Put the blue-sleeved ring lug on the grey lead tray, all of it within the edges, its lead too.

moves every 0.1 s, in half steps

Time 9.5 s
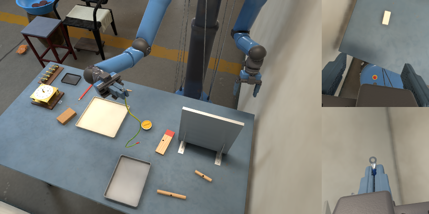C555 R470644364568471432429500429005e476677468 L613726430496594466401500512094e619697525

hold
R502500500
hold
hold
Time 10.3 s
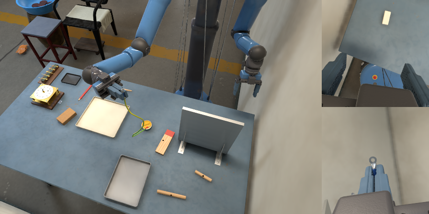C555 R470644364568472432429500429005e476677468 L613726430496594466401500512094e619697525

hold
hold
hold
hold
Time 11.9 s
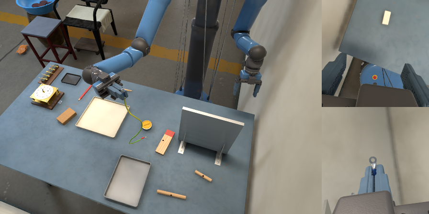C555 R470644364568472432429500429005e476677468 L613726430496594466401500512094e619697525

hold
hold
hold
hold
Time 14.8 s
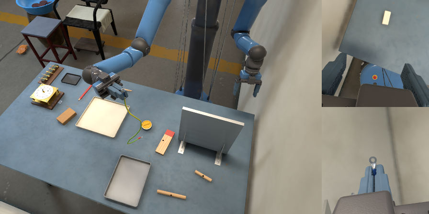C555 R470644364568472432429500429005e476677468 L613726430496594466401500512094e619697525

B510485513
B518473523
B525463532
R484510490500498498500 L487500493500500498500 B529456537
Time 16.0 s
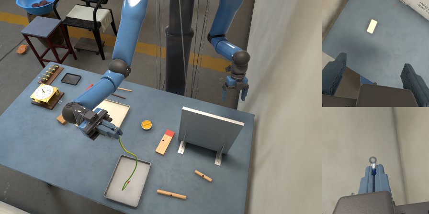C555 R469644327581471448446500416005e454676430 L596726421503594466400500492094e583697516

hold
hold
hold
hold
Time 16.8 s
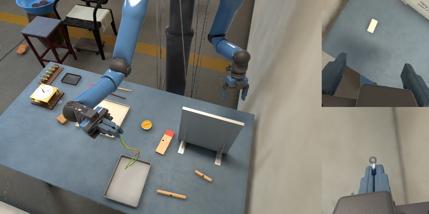C555 R470643328581471448446500416005e454676430 L597726422503594466400500492094e583697516

hold
hold
hold
hold
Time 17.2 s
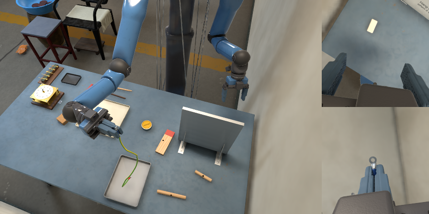C555 R470644328581471448446500416005e454676430 L596726421503594466400500492094e583697516

hold
hold
hold
hold
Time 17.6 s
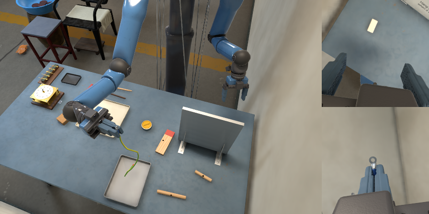C555 R470643328581471448446500416005e454676430 L596726422503594466400500492094e583697516

hold
hold
hold
hold
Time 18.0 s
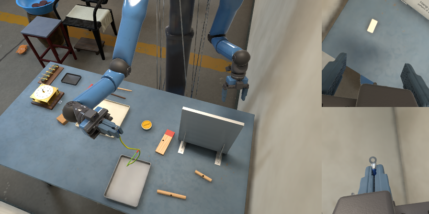C555 R470644328581471448446500416005e454676430 L596726422503594466400500492094e583697516

hold
hold
hold
hold
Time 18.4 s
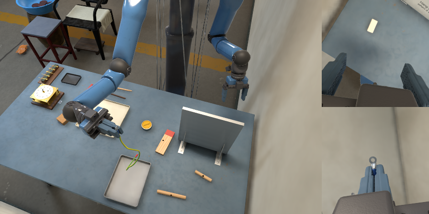C555 R470644328581471448446500416005e454676430 L596726422503594466400500492094e583697516

hold
hold
hold
hold
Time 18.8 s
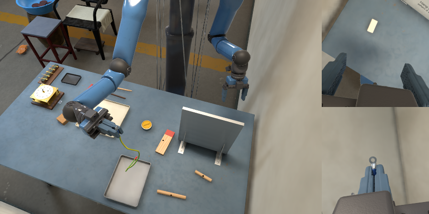C555 R470644328581471448446500416005e454676430 L596726422503594466400500492094e583697516

hold
hold
hold
hold
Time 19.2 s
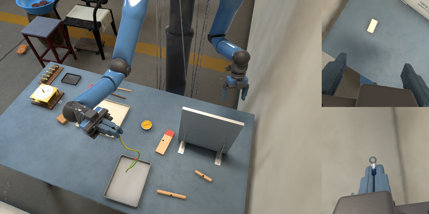C555 R470644328581471448446500416005e454676430 L596726422503594466400500492094e583697516

hold
hold
hold
hold
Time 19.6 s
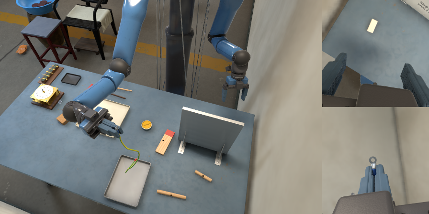C555 R470644328581471448446500416005e454676430 L596726422503594466400500492094e583697516

hold
hold
hold
hold
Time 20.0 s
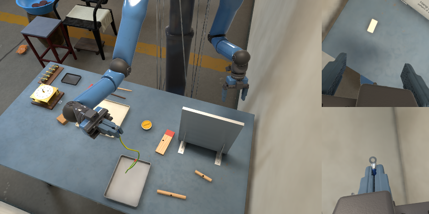C555 R470644328581471448446500416005e454676430 L596726422503594466400500492094e583697516

hold
hold
hold
R501518486
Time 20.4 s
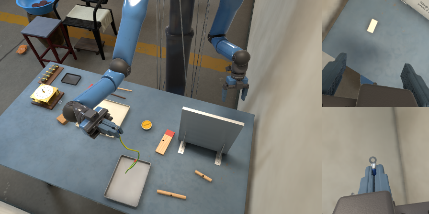C555 R470644328581471448446500416005e454676430 L596726422503594466400500492094e583697516

R504538472
R504558474503500507500
R500572484507504516500
R498582489507506522500
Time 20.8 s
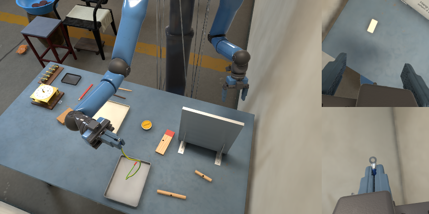C555 R470656323582477447445499416005e454674428 L596726421503594466400500492094e583697516

R496586491507506524500
R492584490506506526500
R489582487504508530500
R484582482501508531500
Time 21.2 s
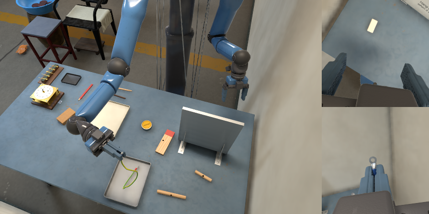C555 R469675321581496442442490419005e453674428 L596726422503594466400500492094e583697516

R478578481501508533500
R475572482501508533500
R475568482500508535500
R478564487498508534500
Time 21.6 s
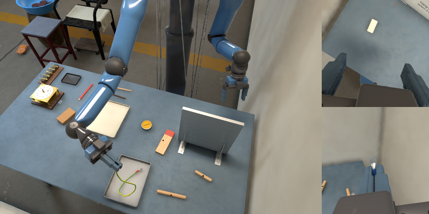C555 R464692316577516438442476422005e451670425 L596726421503594466400500492094e583697516

R481560492498508534500
R486556499498508534500
R489554504498510534500
R492550510498510534500
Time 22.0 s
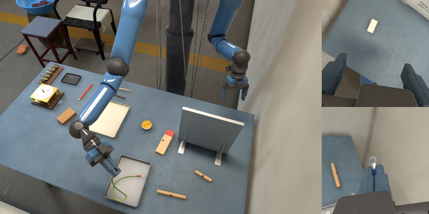C555 R460705316566534433446459426005e453674428 L596726422503594466400500492094e583697516

R492548519498508534500
R488546526498508534500
R485546531500510535500
R481546539500510535500
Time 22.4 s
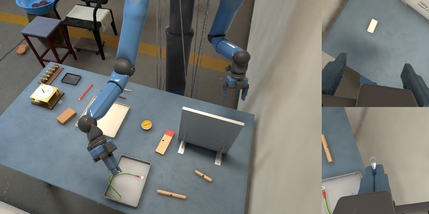C555 R457716321550549429454445430005e459683437 L596726422503594466400500492094e583697516

R475548546501508533500
R472550553503508531500
R471550557506508530500
R472552559508508528500
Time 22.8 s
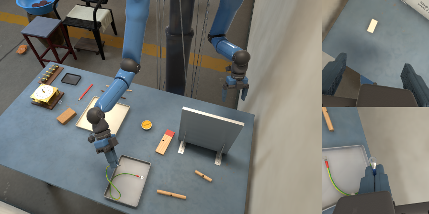C555 R451727333531561427464437431005e464691449 L596726422503594466400500492094e583697516

R474554562510506527500
R483558560513504525500
R494560554517504526500
R511562543521502525500
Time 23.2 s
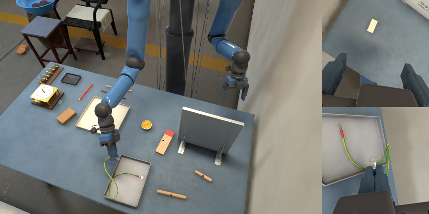C555 R447740346515573433475437426005e468695459 L596726422503594466400500492094e583697516

R526562530523500524500
R539558517525500524500
R548554507526498522500
R552548497526498520500
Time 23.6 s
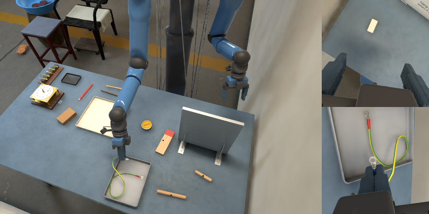C555 R454751350502584446485447417005e473695458 L596726422503594466400500492094e583697516

R555544492524498520500
R556540488524496520500
R554536487525494518500
R550530489523494515500
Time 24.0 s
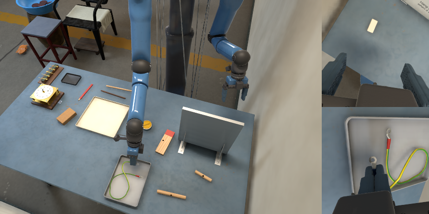C555 R468762348488593465495464407005e477691446 L596726422503594466400500492094e583697516

R543524489521496515500
R535520491518496512500
R528516494514496509500
R517512498
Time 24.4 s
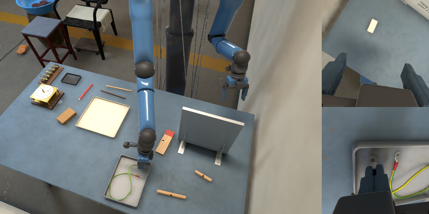C555 R476768346480595478501477403005e482683434 L596726421503594466400500492094e583697516

R504508499
R500506502500500500500
hold
hold
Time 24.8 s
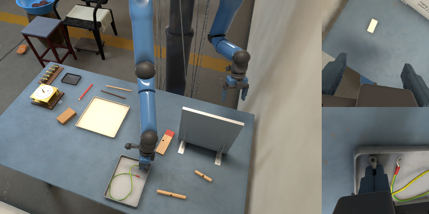C555 R476769346479595478502478402005e483682432 L596726422503594466400500492094e583697516

hold
R500500500500500500529
hold
hold
R500498500
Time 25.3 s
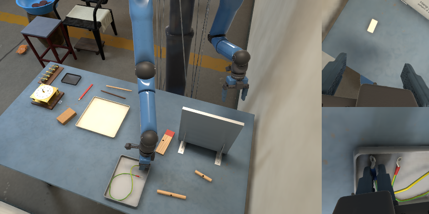C555 R476769346479595478502478402018e483682432 L596726422503594466400500492094e583697516

hold
hold
hold
hold
R500498500
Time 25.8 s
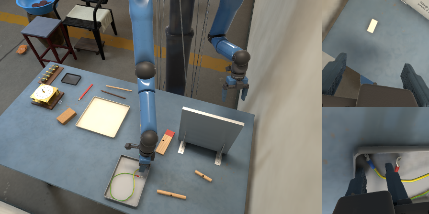C555 R476769346479595478502478402034e483682432 L596726422503594466400500492094e583697516

R498494498
R498494498
hold
hold
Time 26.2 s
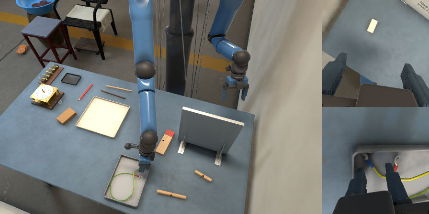C555 R476768345479595478502478402034e483682432 L596726422503594466400500492094e583697516

R502484502
R503468503
R505452505
R506440511
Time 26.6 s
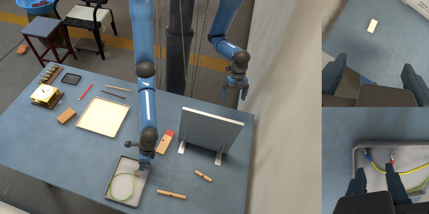C555 R477761346480595478502478402034e483685436 L596726421503594466400500492094e583697516

R505430534
R504424556
R503424568
R503424570
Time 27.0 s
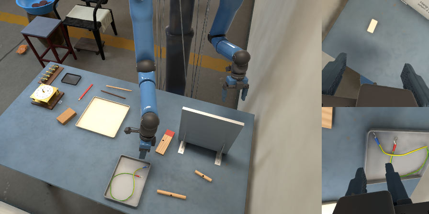C555 R478745356480595478502478403034e482692449 L596726421503594466400500492094e583697516

R501422568
R501428562
R502458539
hold
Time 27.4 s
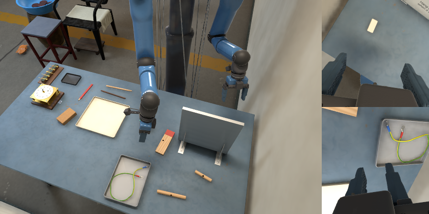C555 R479731369480595478502477403034e482696459 L596726422503594466400500492094e583697516

R500500500
hold
hold
hold
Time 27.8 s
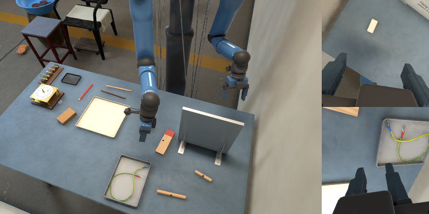C555 R479731369479595478502478402034e482696458 L596726421503594466400500492094e583697516

hold
hold
hold
hold
